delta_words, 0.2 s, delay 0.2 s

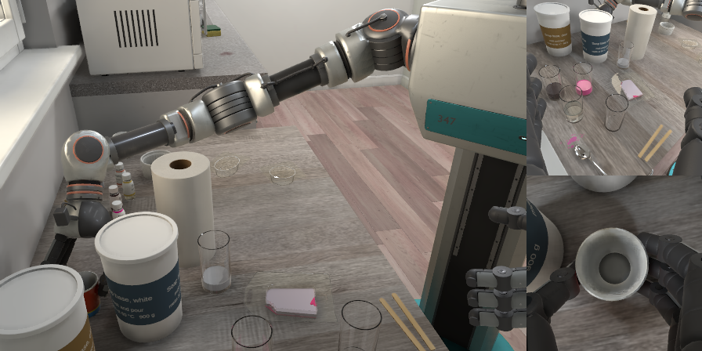R -307 538 572, 5 78 -62, -100 0 -7, 46, tips 0 -33 145, 23 27 146, 0 30 146, -23 23 147. L 242 297 368, -83 25 50, 50 -3 86, 126, tips 0 76 145, 23 -74 147, 0 -74 147, -23 -74 147. Base. Camera 583, 0 49 87, 100 0 0

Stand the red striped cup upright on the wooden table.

R right 2 up 34 away 30 cw 1 close 15t500509498i500496499m500495499r500495498 L right 0 B500500500
